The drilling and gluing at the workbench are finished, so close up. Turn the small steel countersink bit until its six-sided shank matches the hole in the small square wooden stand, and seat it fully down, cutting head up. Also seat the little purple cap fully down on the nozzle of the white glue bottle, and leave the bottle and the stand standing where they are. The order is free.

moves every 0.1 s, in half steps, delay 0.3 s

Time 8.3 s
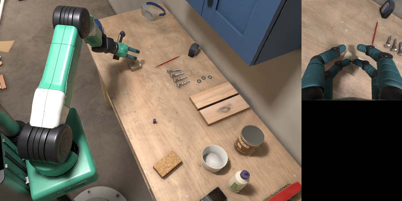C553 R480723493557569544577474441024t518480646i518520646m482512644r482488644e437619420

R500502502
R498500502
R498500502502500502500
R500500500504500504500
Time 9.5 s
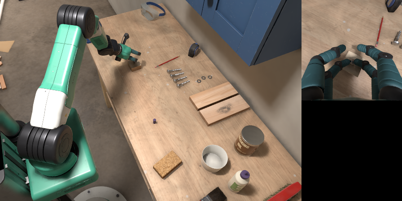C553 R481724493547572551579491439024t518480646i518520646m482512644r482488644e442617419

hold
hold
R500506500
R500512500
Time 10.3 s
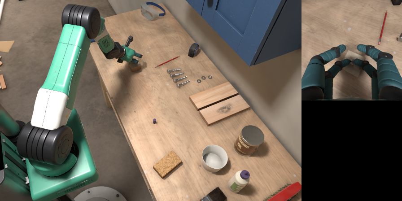C553 R482726492541572556579503439024t518480646i518520646m482512644r482488644e446616417

R500516500
R500516500
R498516500
R498512500
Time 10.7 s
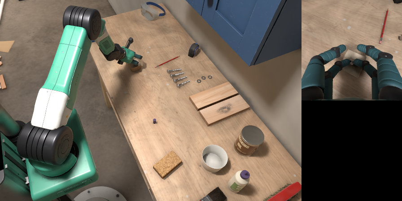C553 R482728492541572556579503439024t518480646i518520646m482512643r482488644e447618418

R498510500
hold
R498504500
R498498500
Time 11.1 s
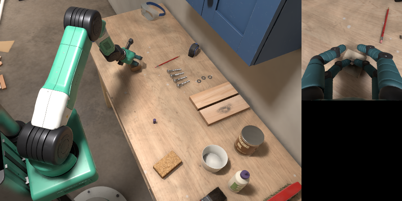C553 R482729492541572556579503439024t518480646i518520646m482512643r482488644e447619419

R500498500
hold
hold
Rm500492497r500508497
Rm500499500r500501500
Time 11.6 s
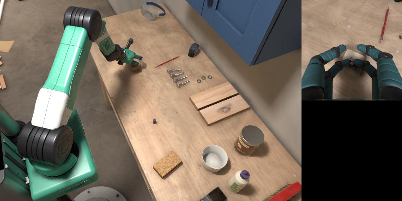C553 R482729492541572556579502439024t518480646i518520646m482512643r482488644e447619419

Rm500501500r500500499
R500498502m500499500r500501500
R500486502
R500470500
R501452492500504500500r500501499
R504444476500508500500m500503501r500496501
R513450445500514500500m500505502r500494502
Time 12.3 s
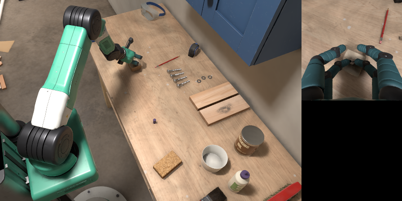C553 R482727492541572556579502439024t518480646i518520646m482513644r482487644e447618418

R525466412500522500500m500506502r500494502
R531482395498526500500r500496501
R531490391498526498500m500503501r500497501
R529496388498526498500
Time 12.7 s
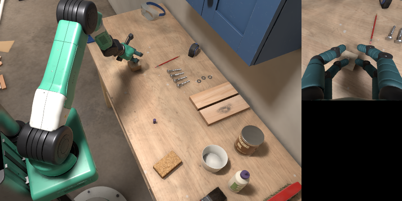C553 R484717484545572553574503433024t518480646i518520646m482516645r482484645e446608413

R529496386498528498500
R531498391498528500500
R531500391498528500500
R531502389498528500500
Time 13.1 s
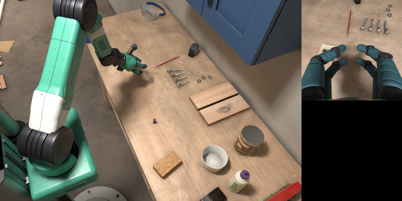C553 R490714461554572543561502421024t518480646i518520646m482519647r482481646e448600407

R531504389498526498500
R531504391498526498500
R531506393498526500500
R531510391498528500500
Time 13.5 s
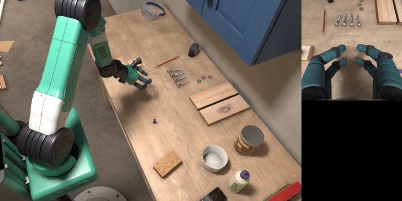C553 R497714437561572531544501410024t518480646i518520646m482519647r482480647e451595402

R529514392498526500500
R526520404498524498500
R522526420500522498500
R515534445500516500500
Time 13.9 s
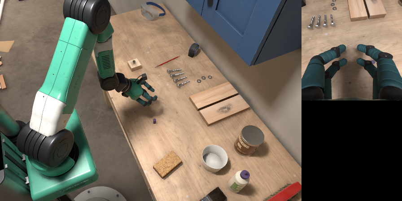C553 R503716414566572519527500404024t518480646i518520646m482519647r482480647e458594398

R509536469498512500500
R503530488
R500522498
R500512500
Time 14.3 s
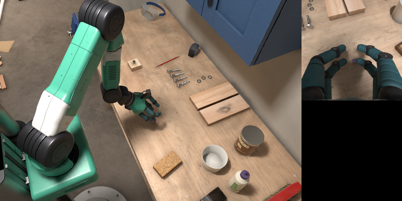C553 R507722399568572510514500401024t518480646i518520646m482519647r482480647e467600398

hold
hold
hold
R504508500
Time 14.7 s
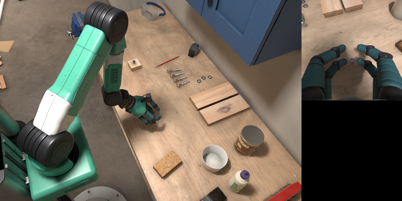C553 R508725398569572508512500401024t518480646i518520646m482519647r482480647e469605401

R508516501
R508522503
R506526503
R504524500
R502520500
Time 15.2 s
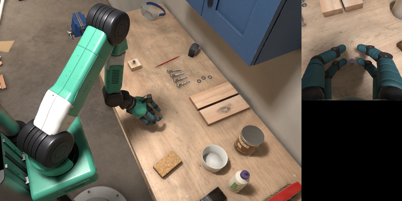C553 R509727398569572508512499401024t518480646i518520646m482519647r482480647e470607401

R502514500
R500510500
hold
hold
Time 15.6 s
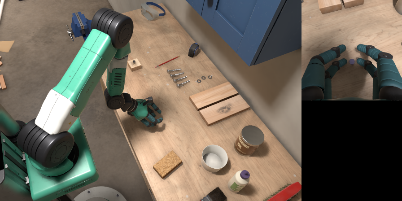C553 R509732398569572508512499401024t518480646i518520646m482519647r482480647e473612403

hold
Rm500485495r500515495
Rm500483493r500517493
Rm500483493r500517493
Rm500484492r500516492
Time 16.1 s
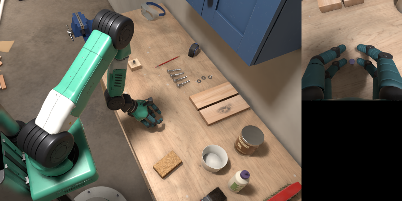C553 R509733398569572508512499401024t518480646i518520646m482519646r482481646e473613404

Rm500484492r500516492
hold
hold
hold
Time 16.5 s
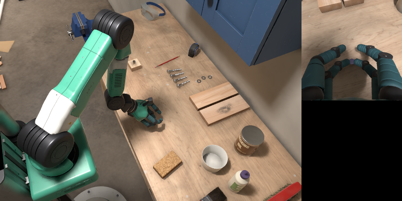C553 R509733398569572508512499401024t518480646i518520646m482512644r482488644e473613404

hold
R500486500
R500470500
R500450500500504500500
R502434498500506500500m500488494
R507412495500510500500
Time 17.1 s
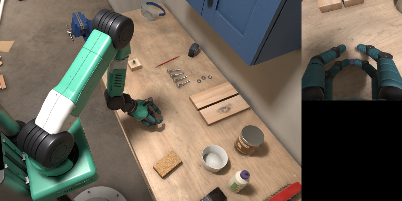C553 R509732398569572508512499401024t518480646i518520646m482510643r482490643e473612403

R511398487500512500500
R522394480500512500500
R533398469500512500500
R547412456500512500500
